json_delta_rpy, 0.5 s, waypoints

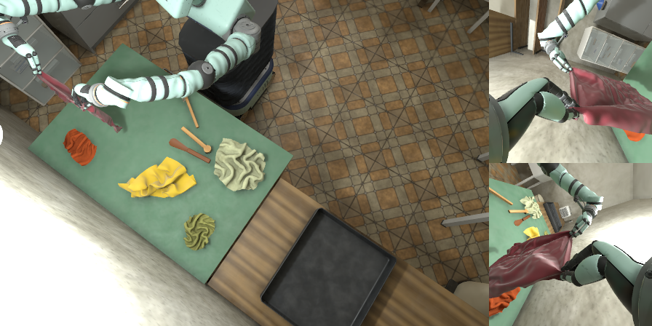R 744 -185 334, 44 28 -85, -1 95 31, 0, tips 13 32 105, 18 42 106, 4 39 105. L 743 15 335, 45 -27 -85, -2 95 -31, 0, tips 9 -33 104, 18 -40 105, 4 -44 106. Base. Camera 797 667 1245, -20 -15 -97, -57 82 -1

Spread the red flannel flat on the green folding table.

{"right": {"position": {"x": -0.9, "y": -0.4, "z": -0.4}, "rotation": {"roll": 0.1, "pitch": 0.5, "yaw": -0.1}, "grip": 0.01, "thumb": {"thumb_x": 4.6, "thumb_y": 35.0, "thumb_z": -19.7}, "index": {"index_x": -3.5, "index_y": -24.0, "index_z": -14.0}, "middle": {"middle_x": 0.6, "middle_y": -12.3, "middle_z": -7.7}}, "left": {"position": {"x": 0.0, "y": 1.1, "z": 0.3}, "rotation": {"roll": 0.0, "pitch": 0.3, "yaw": 0.1}, "thumb": {"thumb_x": 7.7, "thumb_y": -34.0, "thumb_z": -19.3}, "index": {"index_x": -2.5, "index_y": 20.6, "index_z": -11.5}, "middle": {"middle_x": 0.1, "middle_y": 13.8, "middle_z": -7.8}}}
